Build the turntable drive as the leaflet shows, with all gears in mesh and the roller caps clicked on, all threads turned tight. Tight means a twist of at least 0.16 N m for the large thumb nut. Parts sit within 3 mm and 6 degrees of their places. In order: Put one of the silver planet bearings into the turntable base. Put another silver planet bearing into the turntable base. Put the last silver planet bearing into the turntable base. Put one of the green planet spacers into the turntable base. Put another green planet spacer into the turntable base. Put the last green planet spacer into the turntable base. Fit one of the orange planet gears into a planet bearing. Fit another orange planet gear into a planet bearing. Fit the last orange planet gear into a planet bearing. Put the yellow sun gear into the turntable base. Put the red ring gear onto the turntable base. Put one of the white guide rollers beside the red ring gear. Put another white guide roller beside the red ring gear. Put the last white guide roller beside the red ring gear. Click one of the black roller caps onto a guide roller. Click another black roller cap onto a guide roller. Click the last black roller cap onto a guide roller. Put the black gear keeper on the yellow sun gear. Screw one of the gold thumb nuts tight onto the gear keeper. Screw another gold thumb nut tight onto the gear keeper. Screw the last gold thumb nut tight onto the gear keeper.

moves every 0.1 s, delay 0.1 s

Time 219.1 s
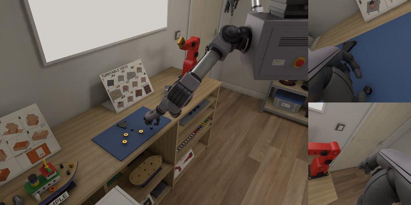C533 R630562629500600500500500600096t515488623i526605624m505606625r484606622l460602603e661576563 L495713509500600500597500476013t515473608i523434610m505456574r489460566l473463560e526614439

L498516498
L499515499t500499500i500501500
L500512500t501497499i500503499r500500499
L500507500t500499500i500502500r500501500
L500504500t500496500i500504500r500501500
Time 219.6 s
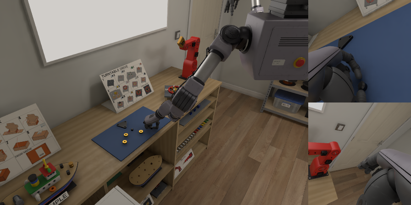C533 R630562629500600500500500600096t515488623i526605624m505606625r484606622l460602603e661576563 L494720508500600500597500476011t516472608i522436609m505456574r489460566l473463560e532621439

L500503500i500505500r500500501
L500502500t500497500i500505500
Lt500497500i499505500r500499500
Lt500502500i500501500
Lt501499499i500503498r500500499l500500499
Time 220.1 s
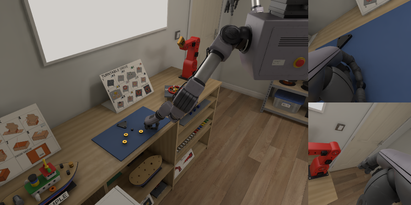C533 R630562629500600500500500600096t515488623i526605624m505606625r484606622l460602603e661576563 L494722508500600500597500476005t515468609i522442610m505456574r489460566l473463560e533622440

Lt501495497i500505496m500500497r500500497l500500498
Lt501492497i499507496l500500497
L500498500m500500497r500500497
L500489500t501492497i499507497m500500497r500500497l500500498
L500479502500501500500m500500497l500500498
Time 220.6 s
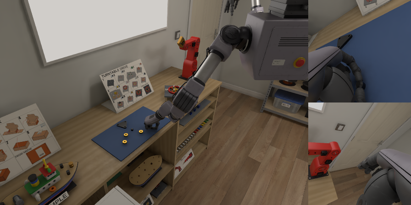C533 R630562629500600500500500600096t515488623i526605624m505606625r484606622l460602603e661576563 L494721508500600500597500476004t515468607i522443609m505456571r489460563l473463557e533622440

L503472512500504500500m500500497r500500497l500500498
L507470524500507500500m500500497r500500497l500500498
L511476539500510500500
L514483551501514500500m500500497r500499497l500499498
L517487558501516500500
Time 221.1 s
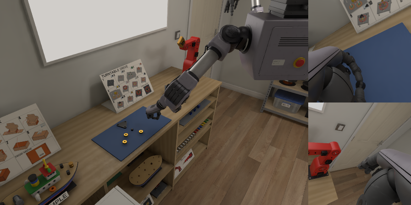C533 R629562629500600500500500600096t515488623i526605624m505606625r484606622l460602603e661576563 L498707521500600500593500464003t515467607i522443609m505456566r489460558l473463554e524614442

L516487558501517500500
L516486559501517501500t502493498i499508496m500499498r500499499l500499499
L516486559501517501500
L517487559501517501500
L516487557501516501500r500499500l500499499
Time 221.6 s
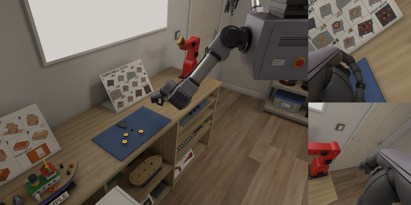C533 R630562629500600500500500600096t515488623i526605624m505606625r484606622l460602603e661576563 L507700552499600502578502437004t515468608i522443609m505455563r488458556l473461552e529628455

L517488558501516500500
L516489559501517501500
L516491560501517501500
L517494558501517501500
L517496560502517501500
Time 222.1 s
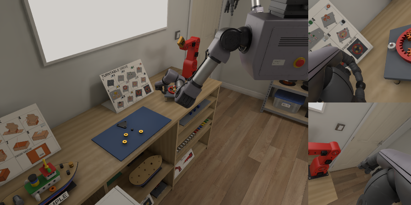C533 R630562629500600500500500600096t515488623i526605624m505606625r484606622l460602603e661576563 L516695584499600503555503416004t515468608i522443609m505455563r488457556l472460551e540642478

L516499558502516501500
L515500553501515501500
L513502545501513502500
L508509529501509501500
L504515515500505500500
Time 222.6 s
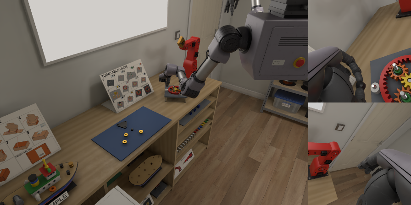C533 R630562629500600500500500600096t515488623i526605624m505606625r484606622l460602603e661576563 L524695612498600506530506405004t515468608i522443609m505455563r488457556l472460551e551645506

L501511504
L500504500
hold
hold
hold
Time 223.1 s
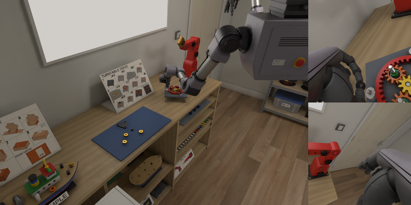C533 R630562629500600500500500600096t515488623i526605624m505606625r484606622l460602603e661576563 L524698614499600505528506404004t515468608i522443609m505455563r488457556l472460551e554644511

hold
hold
L499500500
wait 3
L501500499t503488495i499511493
L501501499501500501500t503487494i499512492
L502502499t503486494i499513492
L501504499
L500506499i499514492
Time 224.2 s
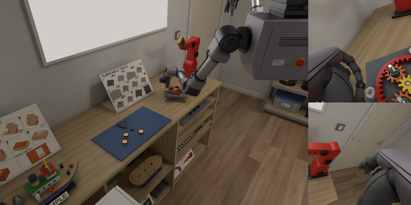C533 R630562629500600500500500600096t515488623i526605624m505606625r484606622l460602603e661576563 L525699614498600506528507404003t515467608i522443609m505455563r488457556l472460551e554644510

L500507500
L500506500
L500505500
L500505500
L500504500
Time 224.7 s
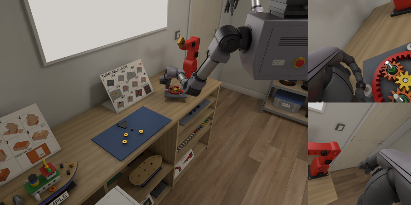C533 R630562629500600500500500600096t515488623i526605624m505606625r484606622l460602603e661576563 L525702614498600506528507404003t515467608i522443610m505455563r488457556l472460551e555645510

L500503500
L500503500
L500503500
L500503500
L500504500
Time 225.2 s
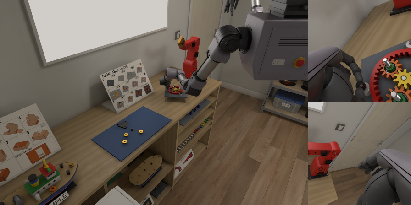C533 R630562629500600500500500600096t515488623i526605624m505606625r484606622l460602603e661576563 L525704614498600506528507404003t515467608i522443610m505455563r488457556l472460551e555645511

L500504500
L500505500
L501506499
L501507498
L501508498
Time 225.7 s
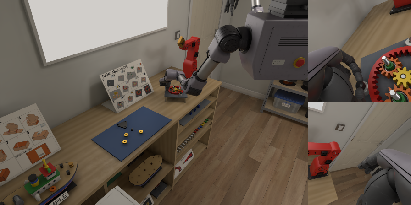C533 R629562629500600500500500600096t515488623i526605624m505606625r484606622l460602603e661576563 L525705614498600507528507404003t515467608i522443609m505455563r488457556l472460551e556645511

L501508498
L501509498
hold
L501500500500500500500
L501500499
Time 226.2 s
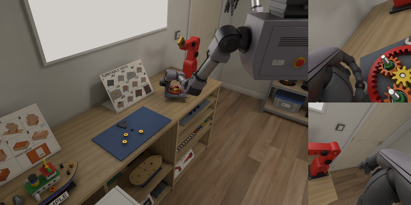C533 R629562629500600500500500600096t515488623i526605624m505606625r484606622l460602603e661576562 L525706614498600507528507404004t514468607i522444609m505455563r488457556l472460551e556645511

hold
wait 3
Lt502488495i499512493
L501501499499500500500t501495498i500505497
Lt500501500i500501500
Li500499500
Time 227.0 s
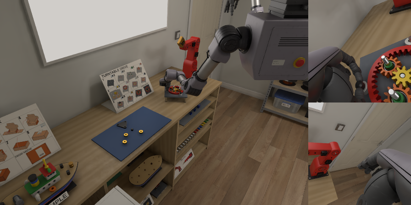C533 R630562629500600500500500600096t515488623i526605624m505606625r484606622l460602603e661576563 L525706614498600506528507404004t514467607i522443610m505455563r488457556l472460551e556645511

Lt500501500
Lt500501500i500499500
Lt500503500i500498500
Lt501506501i501494499m500501502r500501502l500501502
Lt502507501i501493499m500501506r500501505l500501504
Lt501503501r500503507l501502505
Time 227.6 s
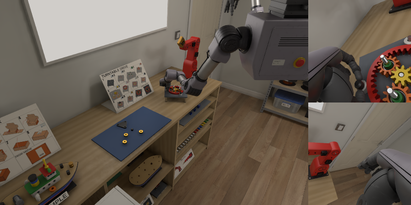C533 R630562629500600500500500600096t515488623i526605624m505606625r484606622l460602603e661576563 L525706613498600506528506404011t514473608i522438609m505456564r488458557l472461552e556645511

L499499501t500499500i500498500m500500506r500502506l500501505
L500488500t500497500i500501501m500500506r500501505l500501504
L500474500t500499500i500499501m500500505l500500503
L496471495500498500500i500499500r500500502
L492476487500496499500i500499500l500500501
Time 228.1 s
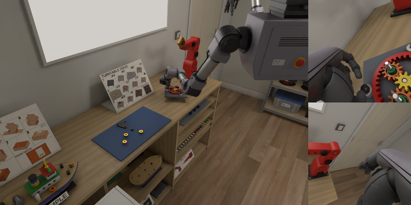C533 R630562629500600500500500600096t515488623i526605624m505606625r484606622l460602603e661576563 L525699613498600506528507404013t515473608i523434610m505456573r489460565l473462559e555645510

L485487473500491499500
L478496460499487499500
L473501450499484498500
L470502447499482498500
L470504447499482499500
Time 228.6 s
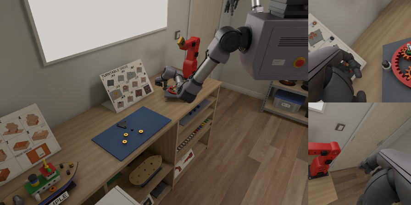C533 R630562629500600500500500600096t515488623i526605624m505606625r484606622l460602603e661576563 L514694594499600505548505413014t515473608i523434610m505456574r489460566l473462559e544644493

L470507446499482499500
L469510445499481499500
L469511446500481499500
L470512447500482499500
L470513446499482499500
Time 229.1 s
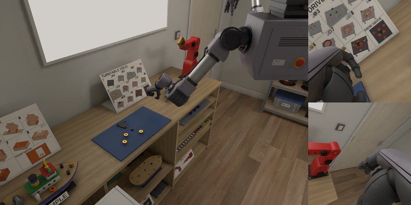C533 R630562629500600500500500600096t515488623i526605624m505606625r484606622l460602603e661576563 L497699565499600504575504434014t515473608i523434610m505456574r489460566l473462559e529633469

L471513448499482499500
L470513446499482499500
L470512447499482499500
L470512447499482499500
L470513447499482500500
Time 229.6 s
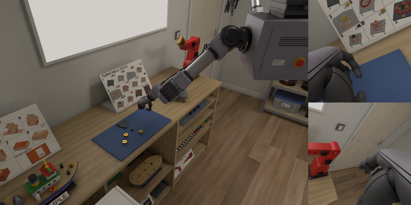C533 R630562629500600500500500600096t515488623i526605624m505606625r484606622l460602603e661576563 L481705537500600502593501462014t515473608i523434610m505456574r489460566l473462559e519618456

L470513446499482500500
L472512449499483499500
L473511451499483499500
L478508461499486500500
L485506472499491500500
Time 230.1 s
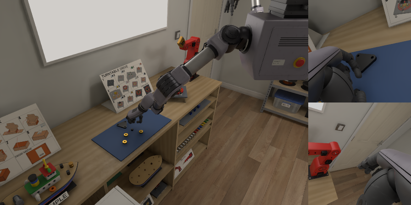C533 R630562629500600500500500600096t515488623i526605624m505606625r484606622l460602603e661576563 L466712509500600501600500494014t515473608i523434610m505456574r489460566l473462559e515609451

L492504486499495500500
L497502494
hold
hold
L500505501
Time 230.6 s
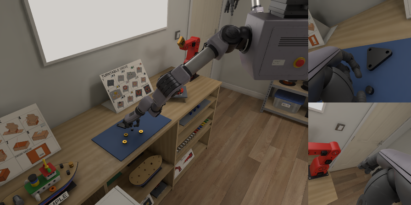C533 R630562629500600500500500600096t515488623i526605624m505606625r484606622l460602603e661576563 L463713504500600500600500500014t515473608i523434610m505456574r489460566l473462559e515609450

L500511501
L501515501
L500515500t500499500i500502500
L500512500t501497499i500502499
L500508500t500499500i500501500
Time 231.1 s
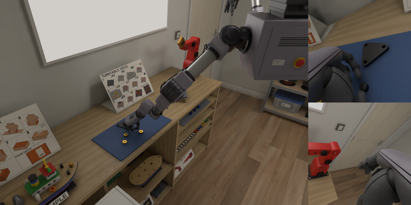C533 R630562629500600500500500600096t515488623i526605624m505606625r484606622l460602603e661576563 L463719504500600500600500500013t515473608i523435610m505456574r489460566l473462559e520616451

L500505500t500496500i500504500
hold
L500501500i500505500
Lt500498500i499505500
Lt500498500i500505500
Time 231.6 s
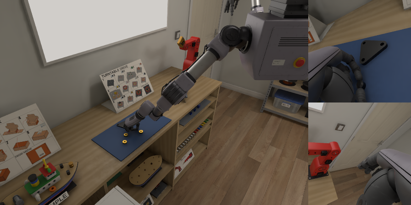C533 R630562629500600500500500600096t515488623i526605624m505606625r484606622l460602603e661576563 L463721504500600500600500500006t515469608i522440610m505456574r489460566l473462559e522619452

Lt500502500i500501500
Lt501498499i500502498m500500499r500500499l500500499
Lt501494497i500505496m500500497r500500497l500500497
L500499500t501492497i499506496
L500490500m500500497r500500497
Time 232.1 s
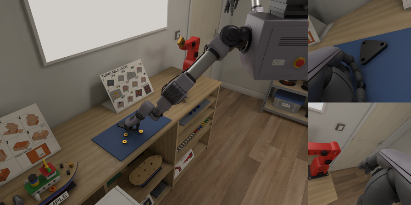C533 R630562629500600500500500600096t515488623i526605624m505606625r484606622l460602603e661576563 L463721504500600500600500500004t515468608i522442608m505456572r489460564l473462557e522619452

L499480500t501492497i499507497m500500497r500500497l500500498
L499475500m500500497l500500498
L500478500m500500497r500500497l500500498
L501486500i499508497m500500497r500499497l500499498
hold
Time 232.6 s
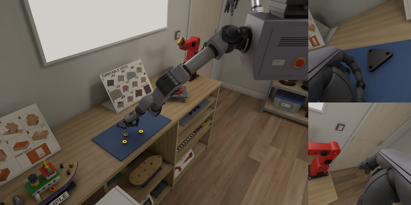C533 R630562629500600500500500600096t515488623i526605624m505606625r484606622l460602603e661576563 L463711504500600500600500500003t514467607i522442609m505456567r489460560l473462554e514607450

Lm500500497r500499498l500499498
hold
Lm500499497r500499498l500499498 B499501500
B493506500
B485515501
B479521501
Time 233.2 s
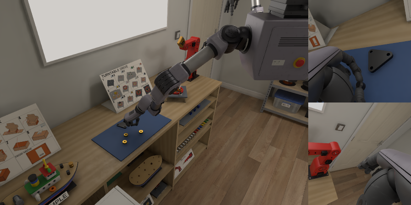C533 R629562629500600500500500600096t515488623i526605624m505606625r484606622l460602603e660576562 L462711503500600500600500500003t514467608i522443610m505455563r488458556l472460551e512605449

B482518501
B491509500
hold
hold
hold
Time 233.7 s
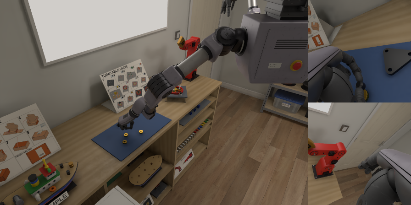C533 R621562621500600500500500600096t515488623i526605624m505606625r484606622l460602603e653576555 L455711496500600500600500500003t514467608i522443610m505455563r488458556l472460551e505605442

Lt503493497i499508495r500499500l500499500
hold
hold
L506498509500504500500
L514496519500508500500
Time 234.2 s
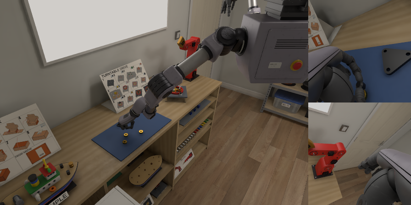C533 R622562622500600500500500600096t515488623i526605624m505606625r484606622l460602603e653576555 L455711496500600500600500500003t515467608i522443609m505455563r488457556l472460551e506605443

L524493532501513500500
L530491541501518500500
L534490547501520500500
L536490550501521500500
L537490550501522500500
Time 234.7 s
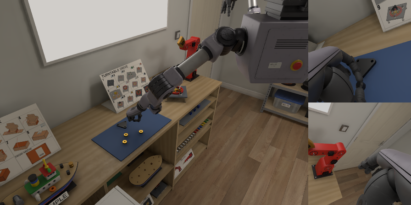C533 R622562622500600500500500600096t515488623i526605624m505606625r484606622l460602603e653576555 L468707514500600501597500474003t515467608i522443609m505455563r488457556l472459551e506608444

L537490550501522499500
L537489551501522500500
L538489551501522500500
L537490549501521500500
L536489549501521500500
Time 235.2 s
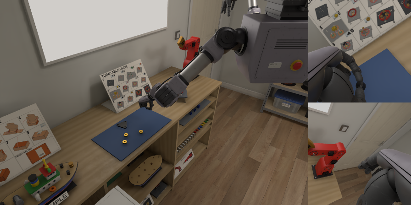C533 R622562622500600500500500600096t515488623i526605624m505606625r484606622l460602603e653576555 L489701541501600502578501438004t515467608i522443609m505455563r488457556l472459551e514621449

L537489550501522500500
L536490549501522500500
L536491550501522500500
L537492550501522501500
L537494549501521501500
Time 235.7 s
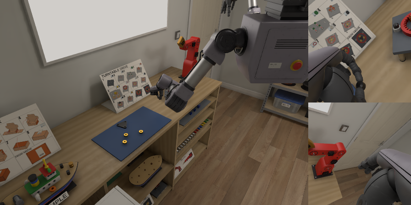C533 R622562622500600500500500600096t515488623i526605624m505606625r484606622l460602603e653576555 L509696568502600503548502412004t515467608i522443609m505455563r488457556l472459551e527638464

L537495550501522500500
L536496550501522500500
L536497550502522501500
L538498551501522501500
L538498551501522501500
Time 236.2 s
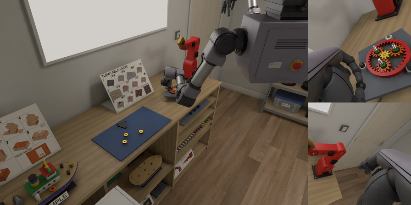C533 R622562622500600500500500600096t515488623i526605624m505606625r484606622l460602603e653576555 L529694594502600504509504400004t515467608i522443609m505455563r488457556l472459551e544647488

L537499551501522501500
L537500550502522501500
L533500545502519501500
L528502538501516501500
L518508525501511500500
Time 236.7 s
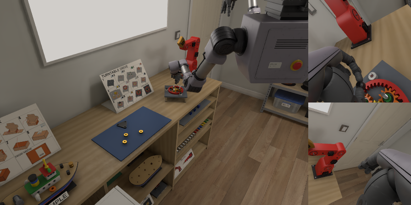C533 R622562622500600500500500600096t515488623i526605624m505606625r484606622l460602603e653576555 L549694621502600505470506405004t515467608i522443609m505455563r488457556l472459551e558641518

L509513512501506500500
L502511503
L501504501500500500500
hold
hold
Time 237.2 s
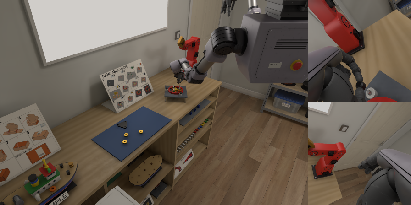C533 R622562622500600500500500600096t515488623i526605624m505606625r484606622l460602603e653576555 L554698628503600506459506409004t515467608i522443609m505455563r488457556l472459551e561635528

Lt503491497i499509495
Lt504487495i499512492
L500501500i499513492
L500504500t504486494i499514491
L500505500
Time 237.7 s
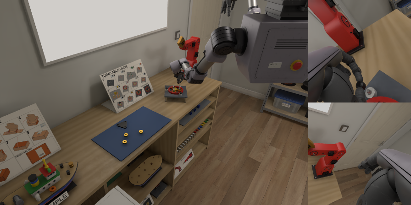C533 R622562622500600500500500600096t515488623i526605624m505606625r484606622l460602603e653576555 L554698628503600506460506409003t515467608i522443609m505455563r488457556l472459551e561635528

L500506500
L500506500
L500506500
L500505500
L500505500
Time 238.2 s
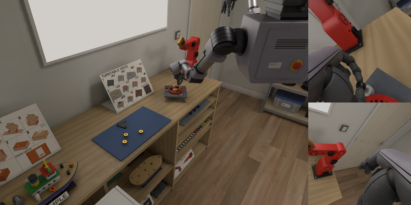C533 R622562622500600500500500600096t515488623i526605624m505606625r484606622l460602603e653576555 L554701628503600506460506409003t515467608i522443609m505455563r488457556l472459551e561634529

L500505500
L500505500
L500504500
L500503500
L500503500
